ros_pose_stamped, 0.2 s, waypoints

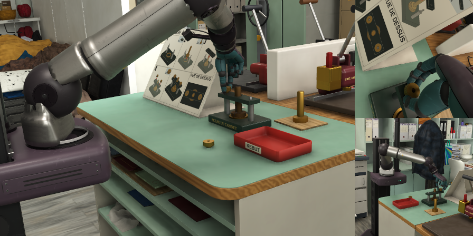R 599 235 107, -1 -2 -100, 66 75 -2, 21, tips 16 29 124, 24 64 125, 6 66 125, -10 41 58, -21 40 53. Camera -53 -908 382, 38 89 -27, 91 -41 -7
pose: {position: {x: 0.5987, y: 0.2348, z: 0.1072}, orientation: {x: -0.353, y: -0.936, z: 0.011, w: 0.001}}
gripper: {position: 0.0209}
thumb: {thumb_x: 0.0163, thumb_y: 0.0289, thumb_z: 0.1242}
index: {index_x: 0.0239, index_y: 0.0639, index_z: 0.1253}
middle: {middle_x: 0.0064, middle_y: 0.0657, middle_z: 0.1249}
ring: {ring_x: -0.0095, ring_y: 0.0406, ring_z: 0.0583}
little: {little_x: -0.0213, little_y: 0.0400, little_z: 0.0532}

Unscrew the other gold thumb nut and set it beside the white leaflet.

pose: {position: {x: 0.6006, y: 0.2339, z: 0.1082}, orientation: {x: -0.067, y: -0.998, z: 0.004, w: 0.002}}
gripper: {position: 0.0062}
thumb: {thumb_x: 0.0158, thumb_y: 0.0544, thumb_z: 0.1151}
index: {index_x: 0.0217, index_y: 0.0520, index_z: 0.1214}
middle: {middle_x: 0.0061, middle_y: 0.0534, middle_z: 0.1205}
ring: {ring_x: -0.0101, ring_y: 0.0415, ring_z: 0.0565}
little: {little_x: -0.0211, little_y: 0.0404, little_z: 0.0527}
